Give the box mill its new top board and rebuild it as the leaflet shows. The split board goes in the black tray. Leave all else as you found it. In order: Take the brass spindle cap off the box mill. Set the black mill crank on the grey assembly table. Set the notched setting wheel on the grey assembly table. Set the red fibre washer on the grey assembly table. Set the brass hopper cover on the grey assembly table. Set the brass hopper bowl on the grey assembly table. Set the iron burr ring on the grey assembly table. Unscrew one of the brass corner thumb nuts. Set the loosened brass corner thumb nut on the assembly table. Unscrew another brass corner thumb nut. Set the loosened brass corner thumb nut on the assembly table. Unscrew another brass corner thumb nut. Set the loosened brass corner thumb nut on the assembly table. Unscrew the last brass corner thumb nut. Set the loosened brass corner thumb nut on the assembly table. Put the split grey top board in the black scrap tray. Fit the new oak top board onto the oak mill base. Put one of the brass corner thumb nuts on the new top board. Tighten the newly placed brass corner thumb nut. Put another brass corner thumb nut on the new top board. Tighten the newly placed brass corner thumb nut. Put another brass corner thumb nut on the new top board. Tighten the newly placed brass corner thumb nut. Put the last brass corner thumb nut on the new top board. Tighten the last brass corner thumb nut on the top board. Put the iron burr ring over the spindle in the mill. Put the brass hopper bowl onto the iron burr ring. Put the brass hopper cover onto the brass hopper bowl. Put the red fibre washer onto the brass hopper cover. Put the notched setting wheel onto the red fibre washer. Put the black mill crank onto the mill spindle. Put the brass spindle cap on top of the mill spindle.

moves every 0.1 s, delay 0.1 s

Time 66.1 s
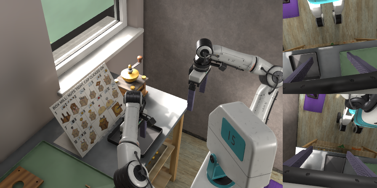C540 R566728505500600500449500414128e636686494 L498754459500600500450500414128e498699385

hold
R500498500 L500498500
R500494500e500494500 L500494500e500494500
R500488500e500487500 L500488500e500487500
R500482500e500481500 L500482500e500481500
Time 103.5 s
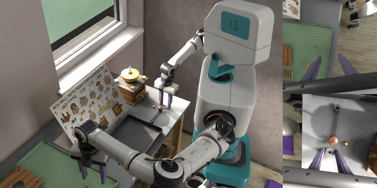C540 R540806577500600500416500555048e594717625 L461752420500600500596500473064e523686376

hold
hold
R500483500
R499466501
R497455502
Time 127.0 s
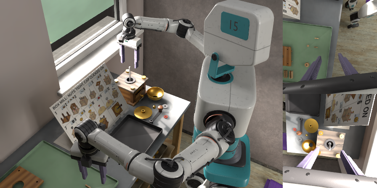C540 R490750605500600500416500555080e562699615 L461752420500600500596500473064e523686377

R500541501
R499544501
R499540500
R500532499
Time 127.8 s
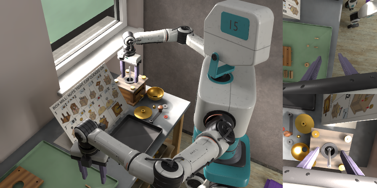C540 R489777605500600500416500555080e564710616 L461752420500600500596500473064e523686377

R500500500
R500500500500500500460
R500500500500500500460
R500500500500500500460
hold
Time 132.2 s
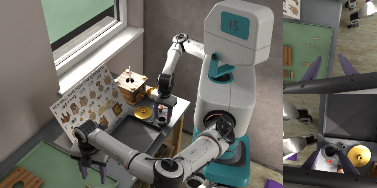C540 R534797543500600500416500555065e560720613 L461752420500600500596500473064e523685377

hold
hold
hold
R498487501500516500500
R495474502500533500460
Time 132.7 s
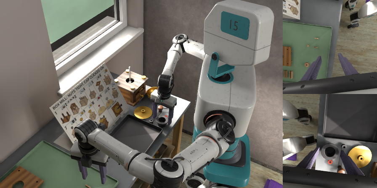C540 R534799543500600500416500555080e560721612 L461752420500600500596500473064e523685377

R491468505500544500460
R485469508500549500460
R478473512500551500500
R472477514500552500500e498489500
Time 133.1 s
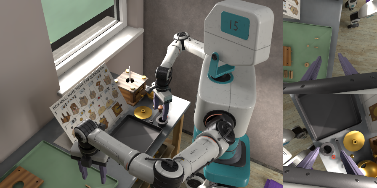C540 R530786545500600500463500593080e561717613 L461752420500600500596500473064e523685377

R468482517500552500479e497490499
R465485520500552500500e498493500
R465487524500552500500e499496500
R466487527500552501500e499493500
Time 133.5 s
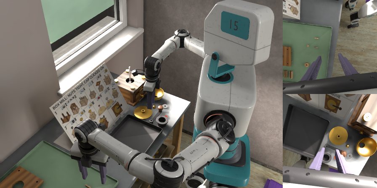C540 R517778552500600500539500592040e560713614 L461752419500600500596500473064e523685376

R470488530500551501500
R474488533500551500500
R477488536501552500500
R480489538501552500500
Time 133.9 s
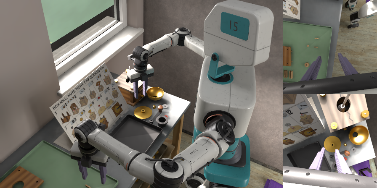C540 R503772565500600499592500538038e560711614 L461752420500600500596500473064e523686377

R482491537501551500500
R484494534500549501500
R489500524500540501500
R493505514501529500500
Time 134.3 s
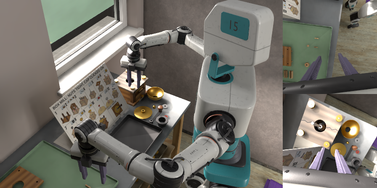C540 R495768581500600500593500463038e562710615 L461752420500600500596500473064e523686377

R497505506501515500500
R499502502
hold
R500500500500500500500
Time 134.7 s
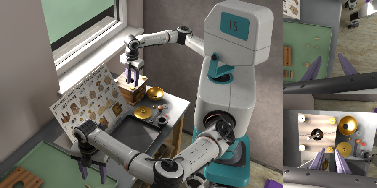C540 R494770585500600500579500439038e562710615 L461752420500600500596500473064e523686377

hold
hold
R501506500
R501513500
R500517500
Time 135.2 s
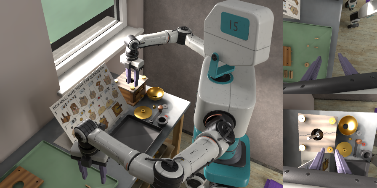C540 R494771585500600500579500439038e562711615 L461752420500600500596500473064e523686377

R500516500
R500510500
hold
hold
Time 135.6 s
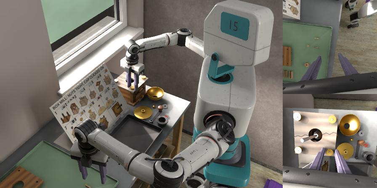C540 R494777585500600500579500439038e563713615 L461752420500600500596500473064e523686377

R500499500500500500462
hold
hold
hold
hold
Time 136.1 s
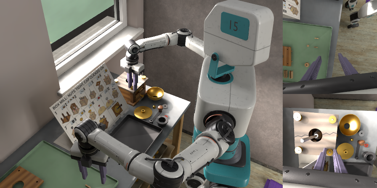C540 R494777585500600500579500439024e563713615 L461752420500600500596500473064e523686377

hold
R502500503
R503500507
R504500510
R504500512
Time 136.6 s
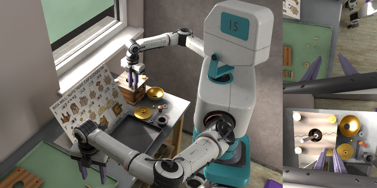C540 R494777586500600500580500440024e563713616 L461752419500600500596500473064e523686376

R504500512
R504500511
R504500510
R504500510
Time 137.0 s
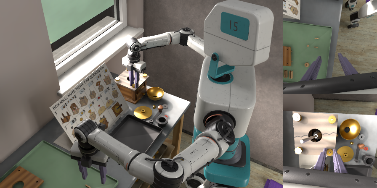C540 R496777590500600499580500440023e566713617 L461752419500600500596500473064e523686377

R503500508
hold
hold
hold
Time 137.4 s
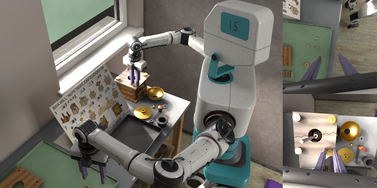C540 R497777592500600499580500440023e567713618 L461752419500600500596500473064e523686377

R500503501
R500505500501497500500e500497500
R500506500501476500500
R500506500500452500500
R500506500500441500500
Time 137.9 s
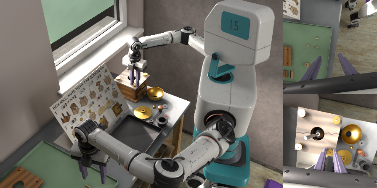C540 R497777592500600500592500460023e567712618 L462752420500600500596500473064e523685377

R501506500500443500500
R501506500500464500500
R501506500500486500500
hold
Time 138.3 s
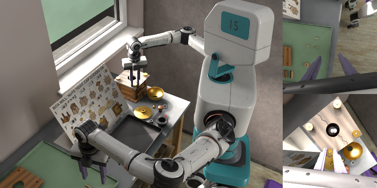C540 R497777592500600500597500523023e567712618 L462752419500600500596500473064e523685376

hold
R501506500500475500500
R501506500500450500500
R501506500501441500500
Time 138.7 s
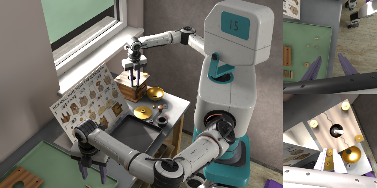C540 R496777592500600500588500548023e567712618 L462752419500600500596500473064e523685376

R502506500501440500500
R502506500500439499500e502498501
R502506500500439499500e499496500
R502506501501439499500
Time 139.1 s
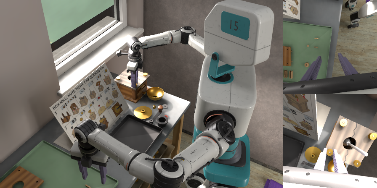C540 R496777592499600500518500598023e567711618 L462752419500600500596500473064e523685376

R502506501501439499500
R502506501501439499500
R502506502501440499500
R502506502501440499500
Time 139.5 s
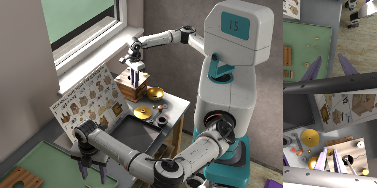C540 R496777591499600499434500575023e567711618 L462752419500600500596500473064e523685377

R502506502501439500500
R502506503501439500500
R501506503501440500500
R501505503501440500500e500499500
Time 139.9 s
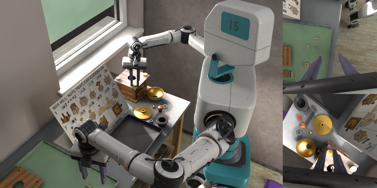C540 R497777591500600499400500495023e567711618 L462752419500600500596500473064e523685377

R501505503501439500500e500498500
R500505503501439500500e500499500
R500505503501440500500e500500500
R500505502501440500500
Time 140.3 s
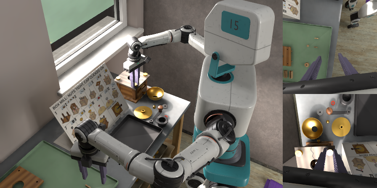C540 R497777591500600499441499419023e567710618 L462752419500600500596500473064e523685377

R500505502501443500500
R499505502501464500500
R499505502501487500500
hold
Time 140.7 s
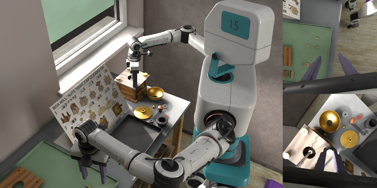C540 R497777592500600500502500400023e567710618 L462752419500600500596500473064e523685377

hold
R499503501
R499500501501500500510
R499500501500500500507
hold
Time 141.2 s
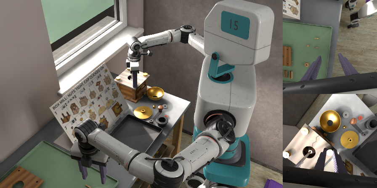C540 R497777592501600500503500400023e567710618 L461752420500600500596500473064e523685376

R499500501501500501500
R500500500501504501500
R500500500500525500500
R500500500499547500500
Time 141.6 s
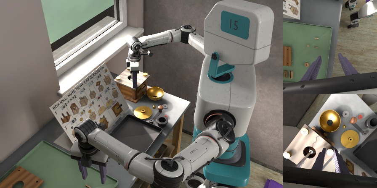C540 R497777592500600500496500400030e567710618 L461752420500600500596500473064e523685376

R500501500500557500500
R500501500500559500500e499497500
R500500500500560500500
R500499500500561500500
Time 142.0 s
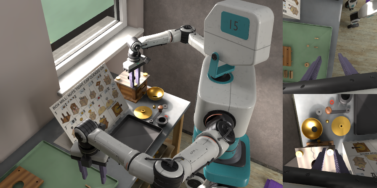C540 R497777592500600500422500437030e567710618 L461752420500600500596500473064e523685377

R500500500499560500500
R500501500499560500500
R500500500500560500500
R500500500500560500500
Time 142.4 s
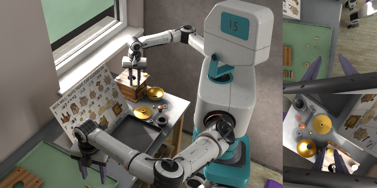C540 R497777592500600500402500522030e567710618 L461752420500600500596500473064e523686377

R500500500500560500500
R500500500500560500500
R500500500500560500500e500498500
R500500500500560500500
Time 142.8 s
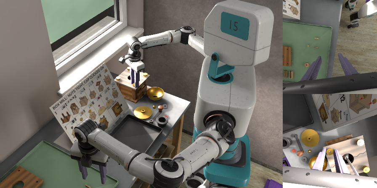C540 R497777592500600500456500590030e567711618 L461752420500600500596500473064e523686377

R500500500500560500500
R500501500500560500500
R500500500500560500500
R500500500500560500500
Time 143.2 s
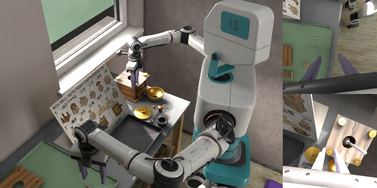C540 R497777592500600500543500590030e567711618 L461752420500600500596500473064e523685376

R500500500500560500500e500499500
R500500500500559500500
R500500500500559500500
R501500500500556500469
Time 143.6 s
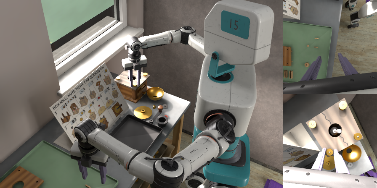C540 R497777592500600500597500523030e567711618 L461752420500600500596500473064e523685376

R500500500500536500500
hold
hold
hold
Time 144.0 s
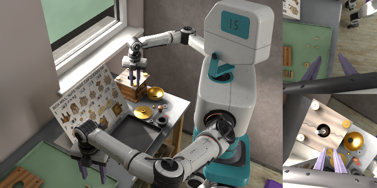C540 R497777592500600500598500480023e567712618 L461752420500600500596500473064e523685376

hold
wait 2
R500500500500475500500
R500500500500450500500
R500500500500441500500
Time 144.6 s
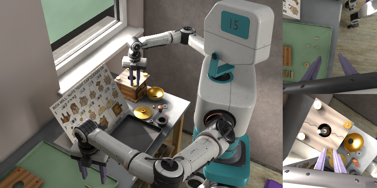C540 R497777592500600500600500495023e567712618 L461752420500600500596500473064e523685376

R501500500500441500500e501496501
R501500500500440500500
R501500500500440500500
R501500500500440500500
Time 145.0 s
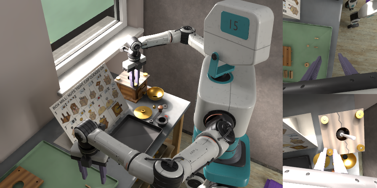C540 R497777592500600500567500574023e567711618 L461752419500600500596500473064e523685376

R501500500500440500500
R502500501500440500500
R502500501500440500500
R501500501500440500500e502497501
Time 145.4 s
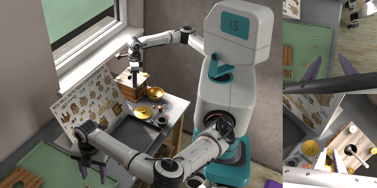C540 R497777591500600500484500599023e567711618 L461752419500600500596500473064e523685376

R501500502500440500500
R501500502500440500500
R500500502501440500500
R500500502501440500500
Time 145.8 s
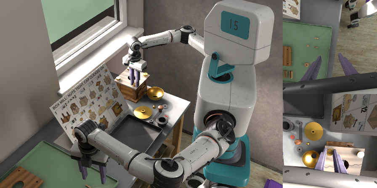C540 R497777591500600499413500549023e567710618 L461752419500600500596500473064e523685376

R500500502500440500500
R500500502500440501500
R499500502500441501500e501495501
R499499502501441501500
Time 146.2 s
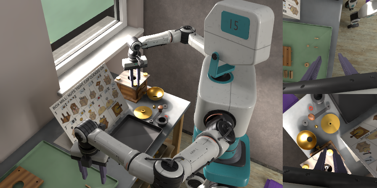C540 R497777591500600499408500462023e567711618 L461752419500600500596500473064e523685376

R499499502501440501500
R498499502500440501500
R498499502500444501510
R498499501500465501508
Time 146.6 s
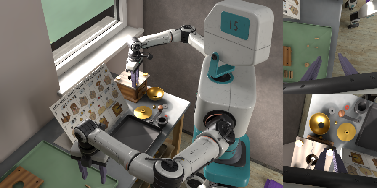C540 R497777592501600500472500404023e567709618 L461752420500600500596500473064e523685377

R499499501500487501500
hold
hold
R499500500
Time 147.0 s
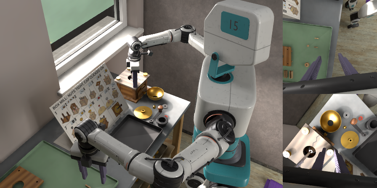C540 R497776592500600500504500400031e567709618 L461752420500600500596500473064e523685377

hold
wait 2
R500500500500525500500
R500500500500550499500
R500500500500559499500
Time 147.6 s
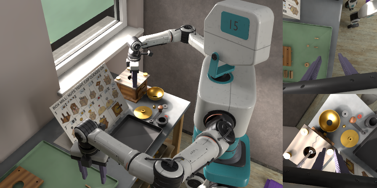C540 R497776592500600500489500401031e567710618 L461752420500600500596500473064e523685377

R500500500500560500500
R501501500500560500500e502499501
R501501500500560500500
R500500500500560500500
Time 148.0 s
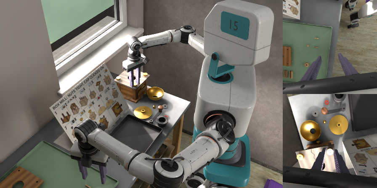C540 R497777592500600500416500446031e567710618 L461752420500600500596500473064e523685377

R500500500500560500500
R500500500500560500500
R500500500499560500500e499497500
R500500500499560500500
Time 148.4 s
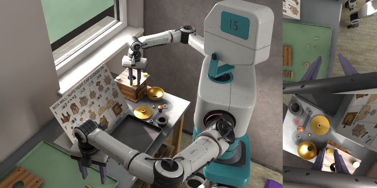C540 R497777592500600500405500533031e567711618 L461752420500600500596500473064e523685376

R500499500500560500500
R500499499500560500500
R500500500500560500500
R500501501500560500500
